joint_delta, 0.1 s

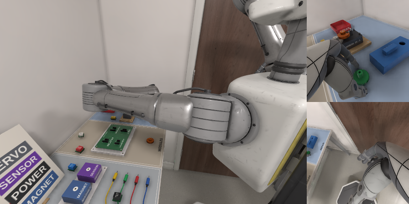R joints 145 18 95 133 -127 -96 -58, 236 -334 388, -3 74 -67, 70 -46 -55, 104, tips 9 -10 133, 25 112 135, 7 113 135, -11 113 131. L joints 73 49 -81 109 -144 77 -50, 635 112 18, 25 -32 -91, -80 -60 -1, 33, tips 13 -16 134, 16 -83 136, 7 -47 79, -11 -43 70. Torso joints 654. Base. Camera -97 487 534, 78 -45 -44, -49 -87 3

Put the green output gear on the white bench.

R500500500500500500499500t500500500i500500500m500500500r500500500 L523516513514531512487503t500502500m500500501r500500500 B500500500
